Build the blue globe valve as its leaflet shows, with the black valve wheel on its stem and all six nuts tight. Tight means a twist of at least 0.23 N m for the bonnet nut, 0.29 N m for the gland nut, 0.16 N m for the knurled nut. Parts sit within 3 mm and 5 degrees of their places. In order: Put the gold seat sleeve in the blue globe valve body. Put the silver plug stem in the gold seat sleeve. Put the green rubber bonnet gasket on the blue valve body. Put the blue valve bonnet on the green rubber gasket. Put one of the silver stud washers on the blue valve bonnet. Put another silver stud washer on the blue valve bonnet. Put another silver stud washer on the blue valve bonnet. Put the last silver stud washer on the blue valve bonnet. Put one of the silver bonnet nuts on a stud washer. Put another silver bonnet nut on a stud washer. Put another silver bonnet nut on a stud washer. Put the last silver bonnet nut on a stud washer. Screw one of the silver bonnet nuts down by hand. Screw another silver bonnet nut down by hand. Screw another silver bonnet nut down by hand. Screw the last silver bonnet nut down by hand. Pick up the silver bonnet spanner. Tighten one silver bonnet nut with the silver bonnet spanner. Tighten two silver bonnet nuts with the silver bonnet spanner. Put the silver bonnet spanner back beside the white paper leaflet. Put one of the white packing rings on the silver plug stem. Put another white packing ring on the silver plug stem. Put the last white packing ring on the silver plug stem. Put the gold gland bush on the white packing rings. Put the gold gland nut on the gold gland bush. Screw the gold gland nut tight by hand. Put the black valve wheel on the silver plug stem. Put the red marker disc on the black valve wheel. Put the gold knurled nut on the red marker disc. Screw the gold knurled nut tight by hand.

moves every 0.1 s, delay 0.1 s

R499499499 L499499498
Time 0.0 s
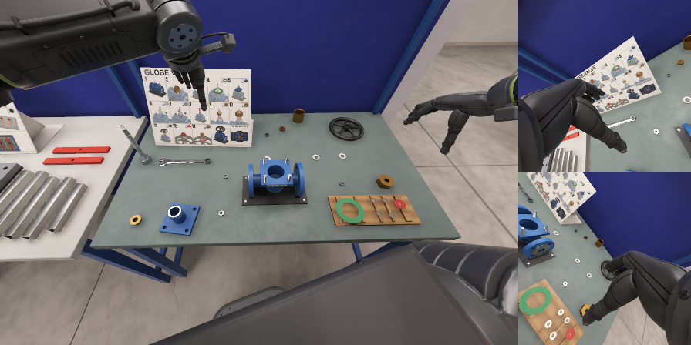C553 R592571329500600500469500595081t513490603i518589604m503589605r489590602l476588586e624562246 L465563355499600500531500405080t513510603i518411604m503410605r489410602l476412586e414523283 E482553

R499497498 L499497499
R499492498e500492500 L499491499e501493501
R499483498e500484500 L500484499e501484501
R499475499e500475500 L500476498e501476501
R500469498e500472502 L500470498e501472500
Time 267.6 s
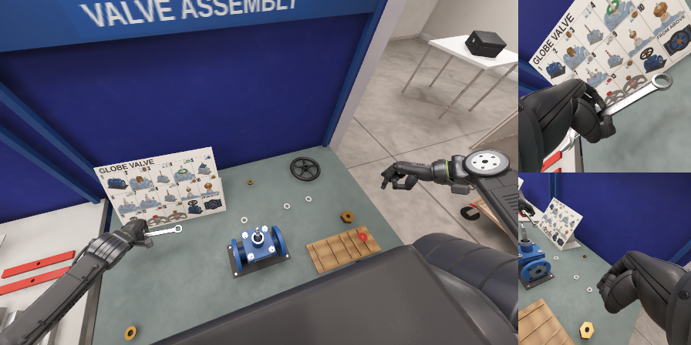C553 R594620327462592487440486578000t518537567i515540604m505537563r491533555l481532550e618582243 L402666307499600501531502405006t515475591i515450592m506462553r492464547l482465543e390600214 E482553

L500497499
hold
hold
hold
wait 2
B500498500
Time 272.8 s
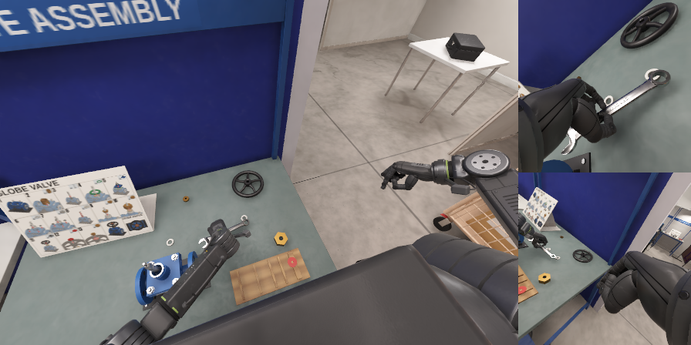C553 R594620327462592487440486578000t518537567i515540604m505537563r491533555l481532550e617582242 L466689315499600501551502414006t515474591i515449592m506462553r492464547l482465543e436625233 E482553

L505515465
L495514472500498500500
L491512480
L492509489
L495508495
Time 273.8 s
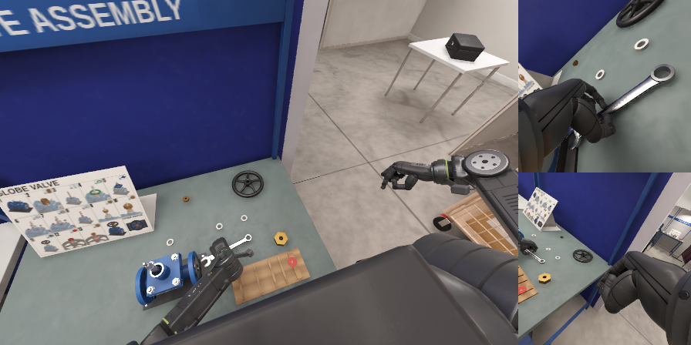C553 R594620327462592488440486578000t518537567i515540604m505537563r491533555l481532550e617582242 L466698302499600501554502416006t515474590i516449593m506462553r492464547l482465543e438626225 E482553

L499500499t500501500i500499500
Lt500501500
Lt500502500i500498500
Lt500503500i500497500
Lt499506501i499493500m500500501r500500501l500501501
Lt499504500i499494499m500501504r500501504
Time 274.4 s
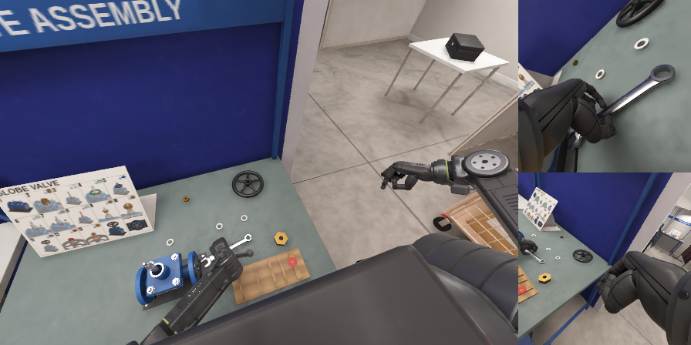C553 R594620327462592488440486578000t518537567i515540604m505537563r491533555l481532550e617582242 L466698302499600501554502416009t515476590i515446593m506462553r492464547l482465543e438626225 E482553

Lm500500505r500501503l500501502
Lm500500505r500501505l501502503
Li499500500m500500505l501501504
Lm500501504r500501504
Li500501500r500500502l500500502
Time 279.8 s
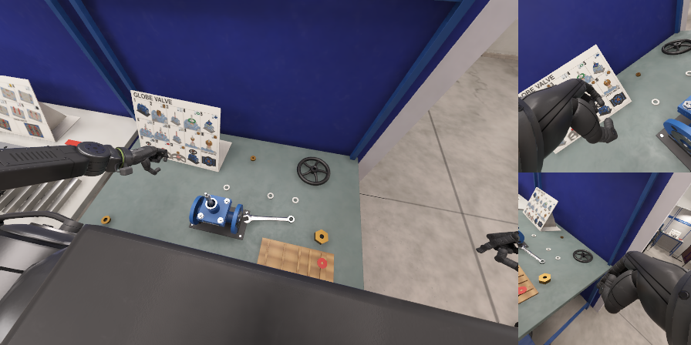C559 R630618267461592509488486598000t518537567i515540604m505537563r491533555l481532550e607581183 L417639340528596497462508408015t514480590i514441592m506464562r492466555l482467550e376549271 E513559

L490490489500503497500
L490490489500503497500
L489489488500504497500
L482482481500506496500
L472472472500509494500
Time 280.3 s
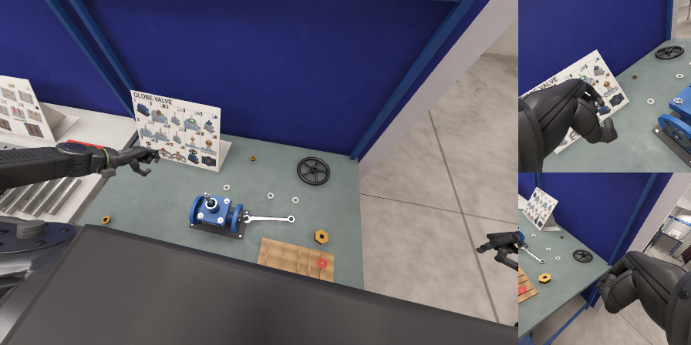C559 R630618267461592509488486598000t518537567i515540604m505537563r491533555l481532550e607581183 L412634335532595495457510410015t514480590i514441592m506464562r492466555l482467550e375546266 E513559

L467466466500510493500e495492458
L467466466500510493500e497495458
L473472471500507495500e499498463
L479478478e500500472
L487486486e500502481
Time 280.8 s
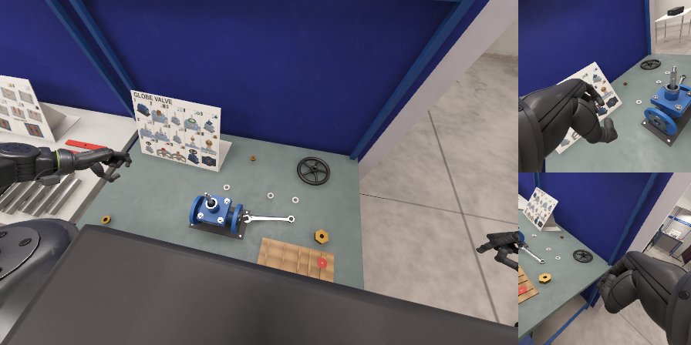C559 R630618267461592509488486598000t518537567i515540604m505537563r491533555l481532550e607580183 L399621323539592492448514416015t514480590i514441592m506464562r492466555l482467550e373542250 E513559

L493492493e500503489
L497497497
L499499498
hold
hold
L500499500
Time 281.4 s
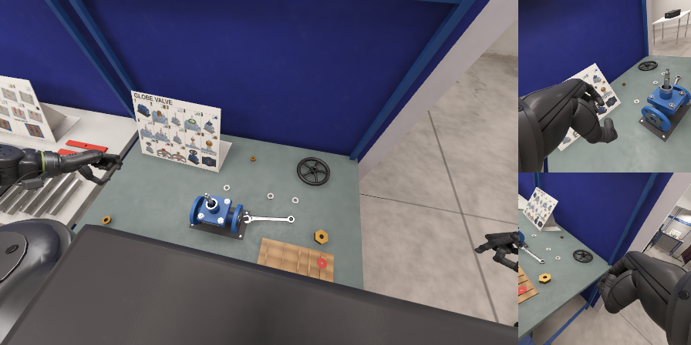C559 R630619267461592509488486598000t518537567i515540604m505537563r491533555l481532550e607581183 L397619320539592491447514416015t514480590i514441592m506464562r492466555l482467550e373544244 E513559

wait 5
L501500500
hold
hold
hold
Rt500500501i499502501
Rt499499511i499512503m500500506
Rt497488530i501528504m499508525
Rt496465534i502538500m499532538l501500500
Rt496456522i505533498m500550532
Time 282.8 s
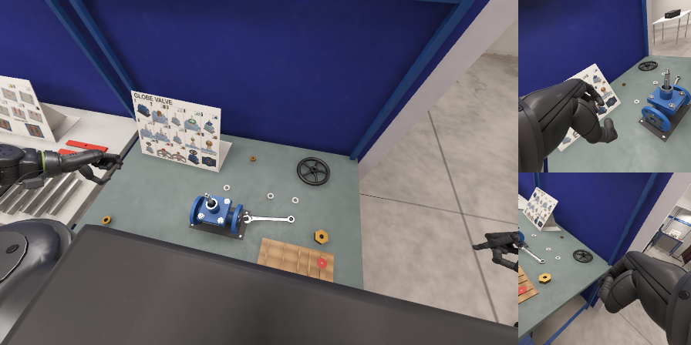C559 R630619267461592509488486598000t517536581i514552608m505537573r491533555l481532550e607581183 L397619320539592491447514416015t514480590i514441592m506464562r492466555l482467550e373544244 E513559

Rt498467507i505523496m501542515
Rt499483499m502523502
Rt500493499m501508500
hold
hold
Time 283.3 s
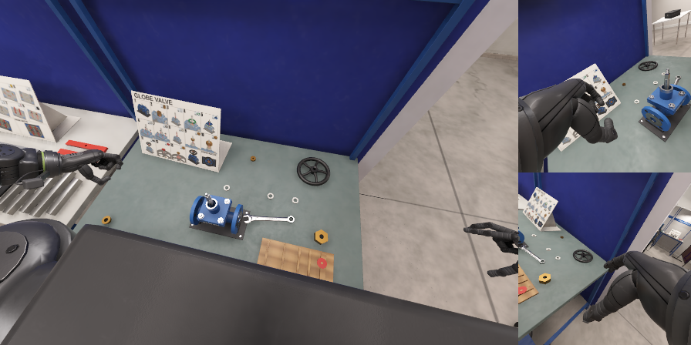C559 R630619267461592509488486598081t513490603i520588605m505589605r491533555l482532550e607581183 L397619320539592491447514416015t514480590i514441592m506464562r492466555l482467550e373544244 E513559

R494487502500501498500t500509501i500495501m500495500
R486476505499501496500t500511501i500490501m500489500
R469479510499502495500t499512501i500488501m500489500
R452492516499502494500t499512500i500489500m500489500e490506490
R442508519499502493500t500512500i500490500m500488500e486516494
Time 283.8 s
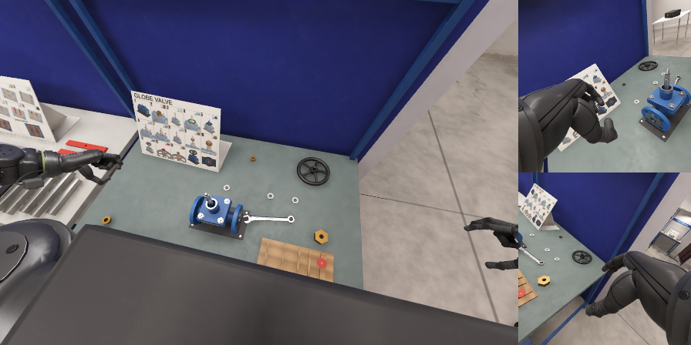C559 R624613269466594508489487599063t513502605i520577606m505578605r491533555l482532550e606579181 L397619320539592491447514416015t514480590i514441592m506464562r492466555l482467550e373544244 E513559

R440518521499502493500t500511500i500491500m500488500e483526499
R440523521499502493500t500512500i500490500m500488500e485525503
R441526521499502493500t500506500m500495500e490519506
R440527521499502493500t500504499i500498499m500497499l500501499e495516509
R440527521499502493500t500500499i500497500m500497500l500501500e496519515
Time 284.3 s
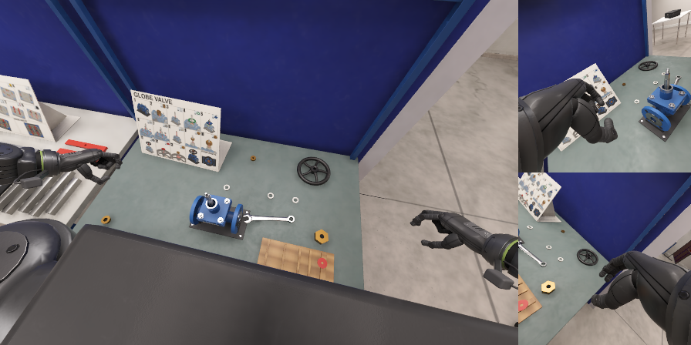C559 R598621279477597506491492599033t513518605i520563606m505563606r491533555l482532550e601587180 L397618320539592491447514416015t514480590i514441592m506464562r492466555l482467550e373544244 E513559

R440527521499502493500i500498500m500499500e498523521
R441526521499502493500t500504499i500495499m500498499r500501499l501500499e493530526
R441527520499502492500t500500501i500499500m500499500r500501500l501500500e482540530
R441527521499502492500t500503500i500498500m500497500l501500500
R440527521499502493500t500500501m500499501r500500501
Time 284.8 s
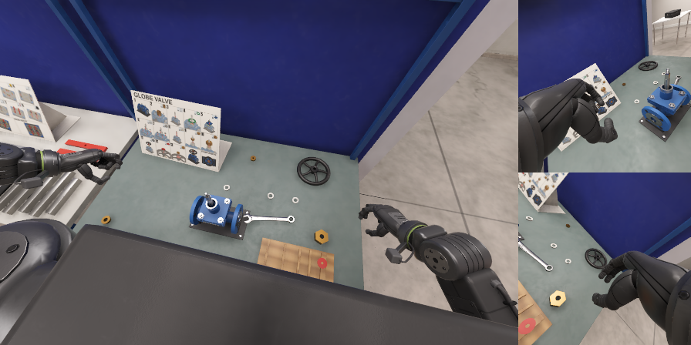C559 R572633288489599504494495600028t512519604i520559605m505560605r491534555l482533550e598598189 L397618320539592491447514416015t514480590i514441592m506464562r492466555l482467550e373543244 E513559

R440526521499502493500t500502500m500499500
R440526521499502494500t500500501
R440526521499502494500
R441526521
R442526520t500500499
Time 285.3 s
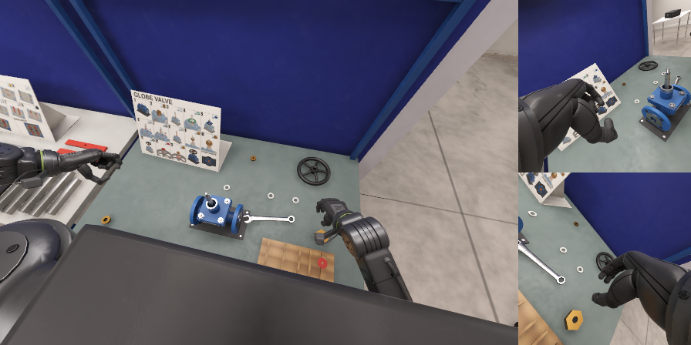C559 R547645297499600502497498600026t512520605i520558605m505559605r491534556l482533550e577618204 L397618320539592491447514416015t514480590i514441592m506464562r492466555l482467550e373543243 E513559

R442527520e461513525
R443529519i500501500e469510527
R447534518e473507526
R452540516e483505528
R460549513e497503531
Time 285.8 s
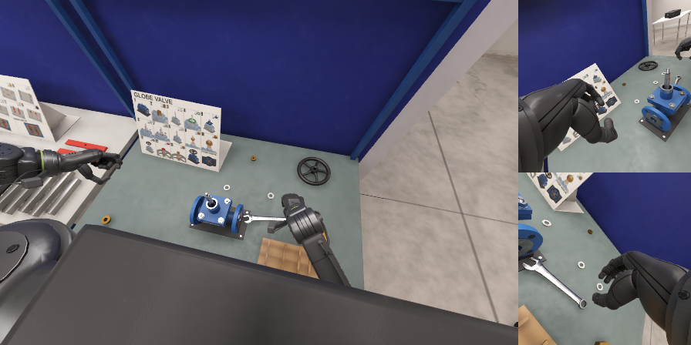C559 R522658307501600502497498600026t513520604i520559605m505559605r491534556l482533550e560624215 L397618320539592491447514416015t514480590i514441592m506464562r492466555l482467550e374543243 E513559

R470555509e502501529
R484558505e499501520
R493555502e494500512
R499546500
R501535498
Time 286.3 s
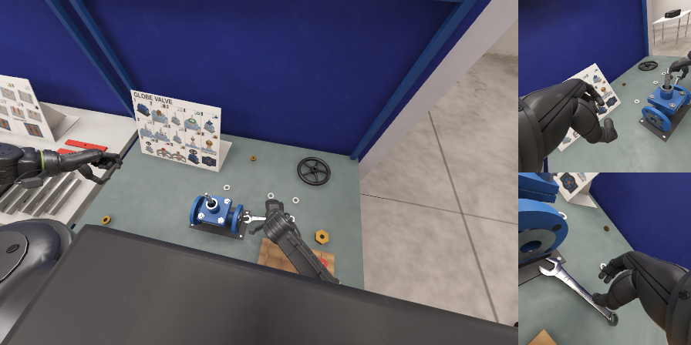C559 R510682310501600502497498600026t513520604i520559605m505559605r491534556l482533550e557625226 L397618320539592491447514416015t514480590i514441592m506464562r492466555l482467550e374543243 E513559

R502522498
R502513498
hold
hold
hold
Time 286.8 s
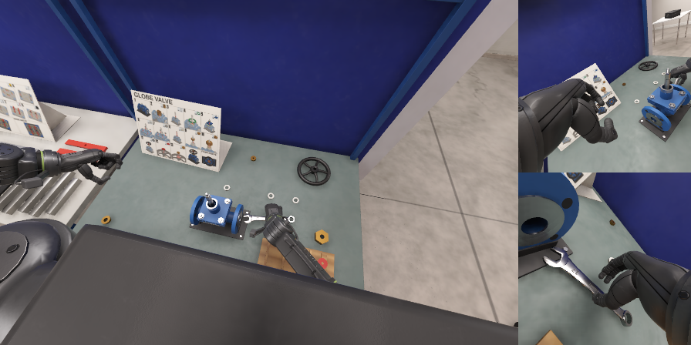C559 R511690310500600502497498600026t513520604i520559605m505559605r491534556l482533550e555625228 L397618320539592491447514416015t514480590i514441592m506464562r492466555l482467550e374543243 E513559

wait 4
R503499499
hold
hold
hold
R501500499
hold
R501501499
R498506499500503500500
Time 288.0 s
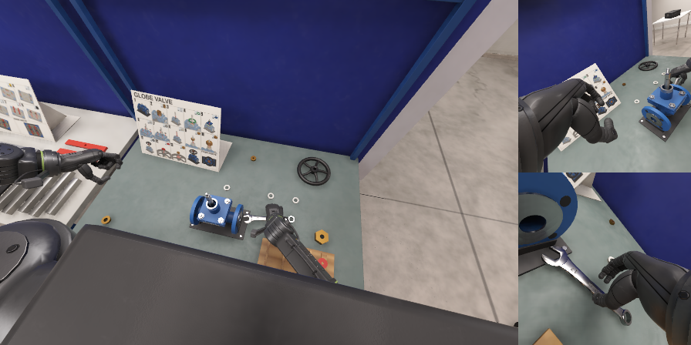C559 R511690310500600502497498600026t513520604i520559605m505559605r491534556l482533550e556625227 L397618320539592491447514416015t514480590i514441592m506464562r492466555l482467550e374543243 E513559

R496512500501506500500
R496515500
R498514499500503500500
R499509499
hold
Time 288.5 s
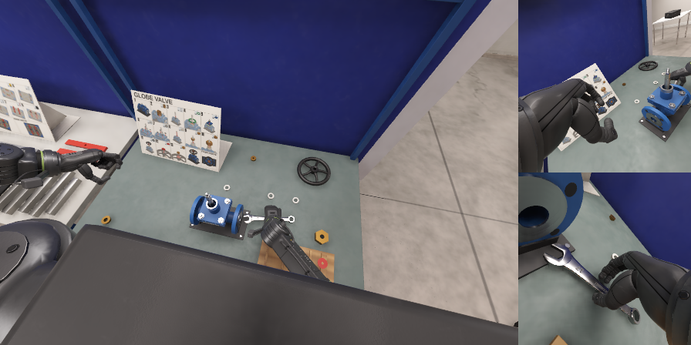C559 R510694310500600503502497600026t513520604i520559605m505559605r491534556l482533550e551625228 L397618320539592491447514416015t514480590i514441592m506464562r492466555l482467550e374543243 E513559

Rt500500501
Rt501500501
Rt501503500i500495500m500495500
Rt500506500i500490500m500490500
Rt500505500i500495500m500495500
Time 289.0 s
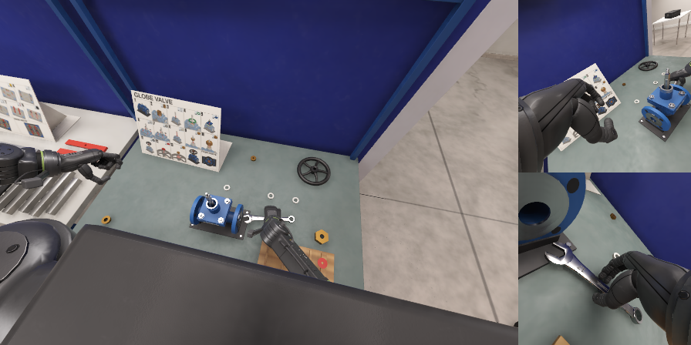C559 R510695311500600502503498600025t512520604i520558605m505558605r491534556l482533550e551625229 L397618320539592491447514416015t514480590i514441592m506464562r492466555l482467550e374543244 E513559

Ri500494500m500501500
Rt501506500m500503500
Rt501506500i500499500
Rt501503500i500498500m500499500
Rt502517495i499491497m500493497r500500499l500500499
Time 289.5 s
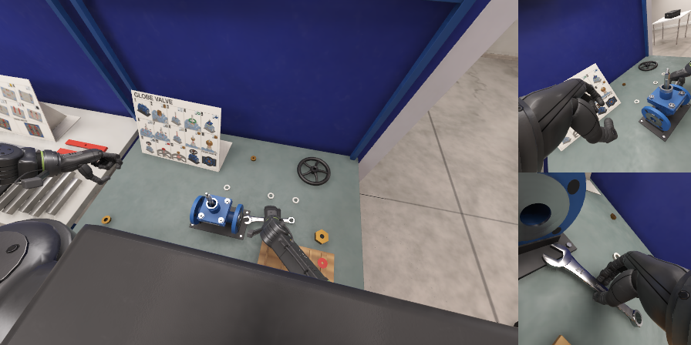C559 R510695311500600502503498600018t512522605i520551606m505554605r491534556l482533550e551625229 L397618320539592491447514416015t514480590i514441592m506464562r492466555l482467550e374544244 E513559

R502503500t504530487i497484493m499486494r500500497l500500498
R502503500501500500500t505537481i496481491m499485492
Rt505533483m499488494r500500498l501500498
Rt505533484m500487494r500500498l501500498
Rt504532485r500500498
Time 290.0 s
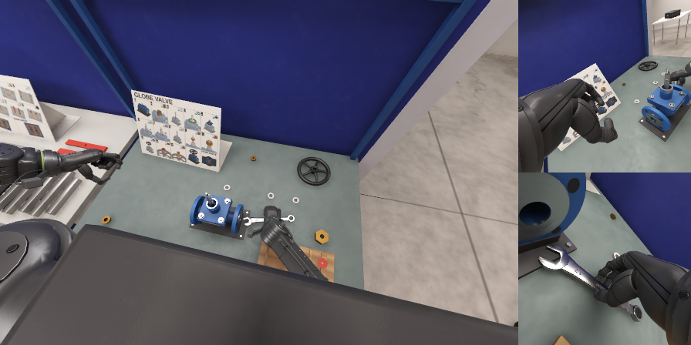C559 R510695311500600503503497600012t512525604i523548605m504550604r492534553l482533548e551625229 L397618320539592491447514416015t514480590i514441592m506464562r492466555l482467550e374543244 E513559

Rt504530487i493484493m500488495r500500498l500500498
Rt504528489i493485494m499490496r500500498l500500498
Rt504525490i495486494m499491496r500500498
R502498500t504523491i498487494m500492496r500501498l500500498
R502491500t504522492i498487495r500501498l500501498
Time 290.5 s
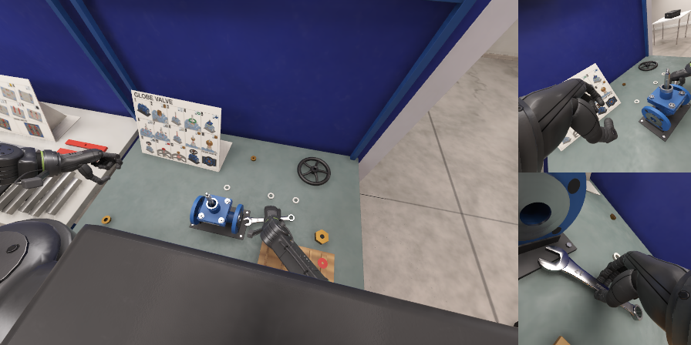C559 R510695311500600503503497600012t511525604i520549606m505551604r492534549l482533545e551625229 L397618320539592491447514416015t514480590i514441592m506464562r492466555l482467550e374543244 E513559

R501480500
R501467499t504523491m499491496r500501499
R505459497
R515458492
R528463488t504524491i497485494r500501499l500501500e528498484
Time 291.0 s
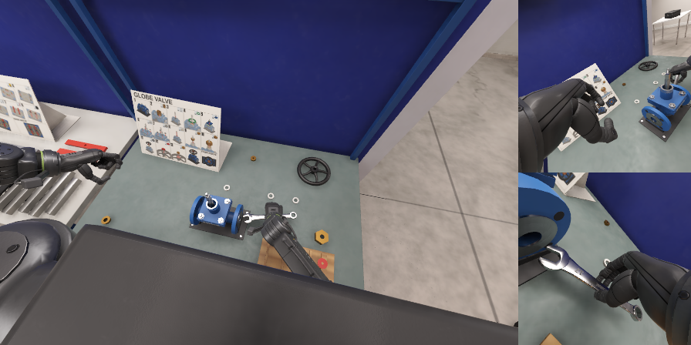C559 R511684310500600503503497600012t511525604i521549606m505551604r492535548l482534543e553625225 L397618320539592491447514416015t514480590i514441592m506464562r492466555l482467550e374543243 E513559

R540472485e537496481
R547480482e541494480
R550486481e542491478
R550489480e542487478
R551490480t506523492e542484478
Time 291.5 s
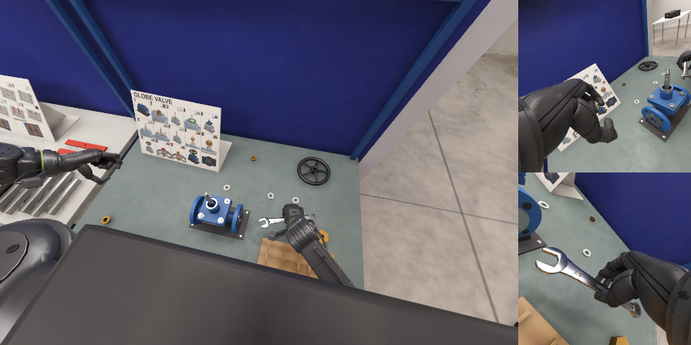C559 R528673303500600503503497600012t511525604i522548606m505551604r492536547l482535543e568623217 L397618320539592491447514416015t514480590i514441592m506464562r492466555l482467550e373543243 E513559

R551490480e542481478
R551490480e542478479
R551490480e542475480
R551491480e542472481
R550491480t505522492i495487495m500492497e541468483
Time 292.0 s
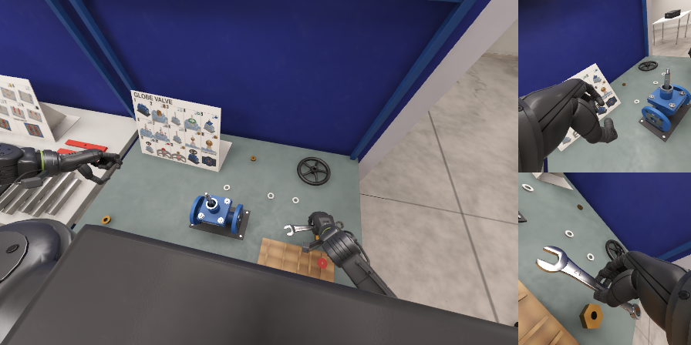C559 R551669295500600503503497600012t512524605i522548606m505550604r492536547l482535543e587614207 L397618320539592491447514416015t514480590i514441592m506464562r492466555l482467550e373543243 E513559

R550490481m500493497
R551490481
R551490481t504521493
R551490480
R550490480
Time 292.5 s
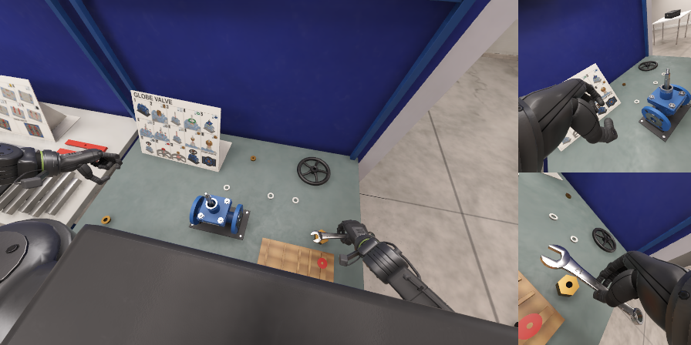C559 R573665286500600503502497600013t513524605i520549606m505550604r492536547l482535543e605598199 L397618320539592491447514416015t514480590i514441592m506464562r492466555l482467550e373544244 E513559

R549491481
R546492482
R541493484
R534494486
R527495489
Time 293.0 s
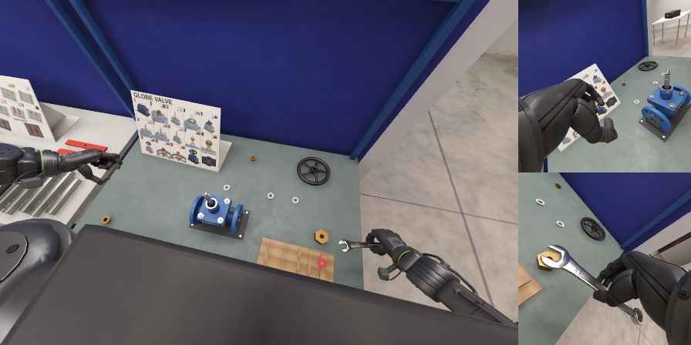C559 R593661278500600503502497600013t513524605i520549606m505550604r492536547l482535543e616578196 L397618320539592491447514416015t514480590i514441592m506464562r492466555l482467550e373544244 E513559

R521495492
R517496494
R513497495t502521493i498487494
R509498496
R506499497
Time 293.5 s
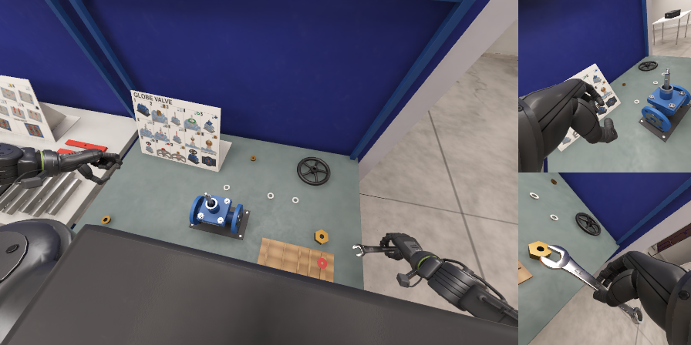C559 R601659275500600503502497600013t512524605i520549606m505550604r492536547l482535543e620570195 L397618320539592491447514416015t514480590i514441592m506464562r492466555l482467550e373544244 E513559

R505499498t504522492i497487495
R504499498t505524492
hold
hold
Rt504522492i496486494m499492496
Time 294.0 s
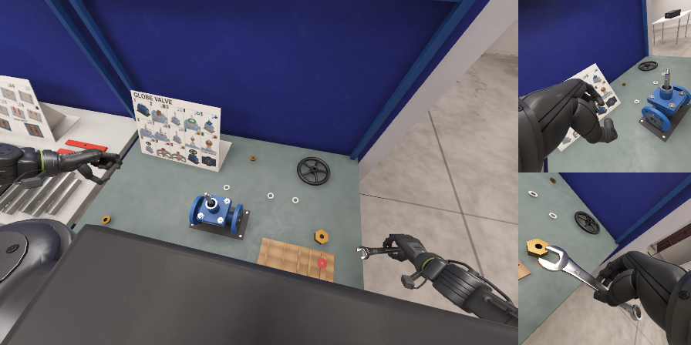C559 R603659274500600503502497600012t512525605i521549606m505551604r492536547l482535543e620568195 L397618320539592491447514416015t514480590i514441592m506464562r492466555l482467550e373543244 E513559

Rt504521492
Rt504520493i497487495m500493497
hold
Rt503522492i498486494m500493497
hold
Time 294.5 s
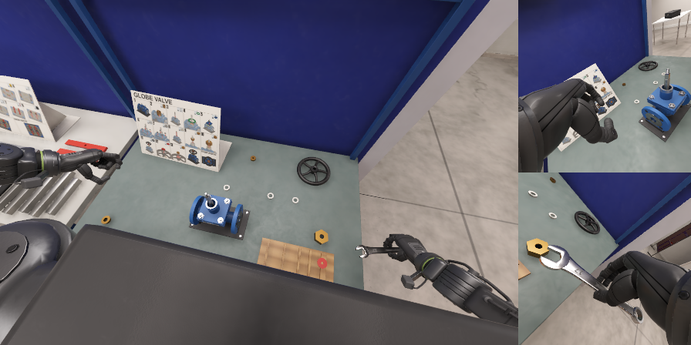C559 R603659274500600503503497600013t512525605i520549606m506550604r492536547l482535543e620568195 L397618320539592491447514416015t514480590i514441592m506464562r492466555l482467550e373543244 E513559

hold
hold
hold
hold
hold
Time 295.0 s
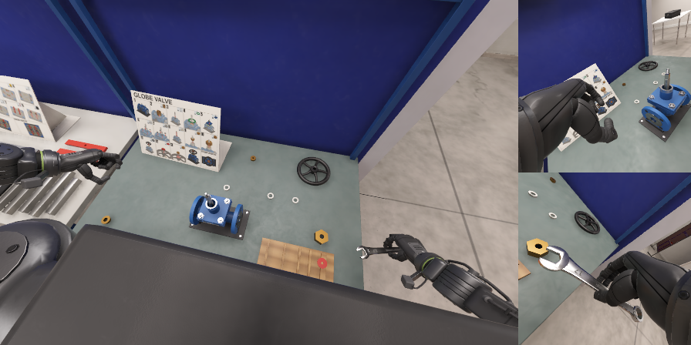C559 R603659274500600503503497600012t511525605i519549606m505550604r492536547l482535543e620568195 L397618320539592491447514416015t514480590i514441592m506464562r492466555l482467550e373543244 E513559

R499500499 B500502500
B501507500
R499499500 B502515500
B504524500
B505532500
